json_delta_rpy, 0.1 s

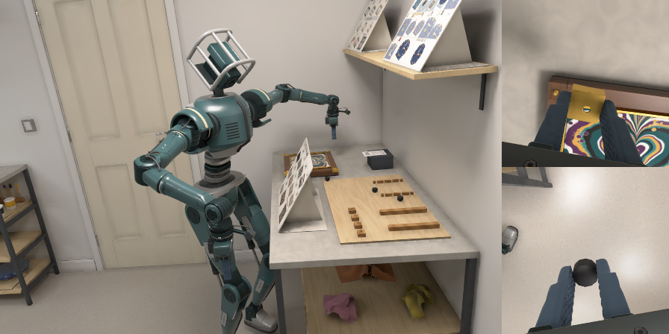R 439 -524 92, 0 0 -100, 59 -81 0, 23. L 180 761 140, 0 0 -100, 47 -88 0, 31. Base. Camera 1154 -1254 770, -59 74 -33, 80 59 -11

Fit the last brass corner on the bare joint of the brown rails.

{"right": {"grip": 0.13}, "left": {"grip": 0.19}, "base": {"forward": -3.7, "left": 5.8, "turn_left": 0.9}}
